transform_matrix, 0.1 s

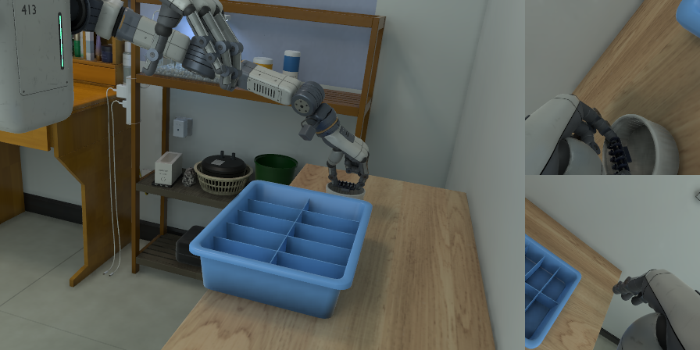R 485 -187 350, 0 0 -100, 100 0 0, 96, tips 15 -12 123, 21 106 124, 4 106 125, -13 107 122, -28 104 102. L 656 316 56, 1 26 -97, -100 -5 -3, 22, tips 15 -21 124, 15 -72 125, 7 -43 70, -10 -41 63, -21 -40 56. Camera 764 -785 460, -26 90 -35, 95 30 9
right matrix: 0.000 1.000 0.000 0.485 1.000 0.000 0.001 -0.187 0.001 0.000 -1.000 0.350; gripper: 0.096; thumb: 0.015 -0.012 0.123; index: 0.021 0.106 0.124; middle: 0.004 0.106 0.125; ring: -0.013 0.107 0.122; little: -0.028 0.104 0.102
left matrix: 0.056 -0.998 0.011 0.656 -0.964 -0.052 0.259 0.316 -0.258 -0.025 -0.966 0.056; gripper: 0.022; thumb: 0.015 -0.021 0.124; index: 0.015 -0.072 0.125; middle: 0.007 -0.043 0.070; ring: -0.010 -0.041 0.063; little: -0.021 -0.040 0.056

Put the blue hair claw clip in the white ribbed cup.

right matrix: 0.001 1.000 0.000 0.485 1.000 -0.001 0.001 -0.187 0.001 0.000 -1.000 0.350
left matrix: 0.057 -0.998 0.011 0.656 -0.964 -0.052 0.259 0.316 -0.258 -0.025 -0.966 0.056; gripper: 0.026; thumb: 0.015 -0.019 0.124; index: 0.015 -0.074 0.125; middle: 0.007 -0.043 0.071; ring: -0.010 -0.041 0.062
